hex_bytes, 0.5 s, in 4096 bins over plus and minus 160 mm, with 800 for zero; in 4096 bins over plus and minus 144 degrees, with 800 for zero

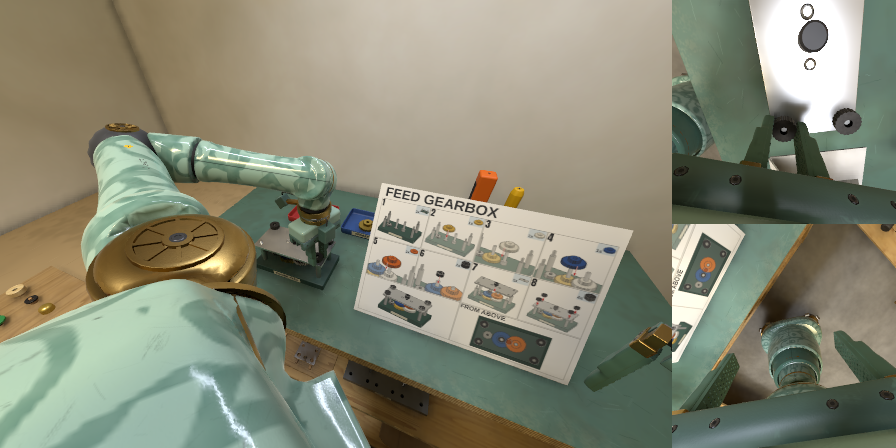R 295 275 41, 0 100 0, 47 0 -88, 110. L -44 428 408, 0 100 0, 68 0 73, 25. Base. Head 62 39. Camera 524, 0 63 78, 100 0 0

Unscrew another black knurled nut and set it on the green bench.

8008008008008008000008027F47FE803803483FFF800800800800800
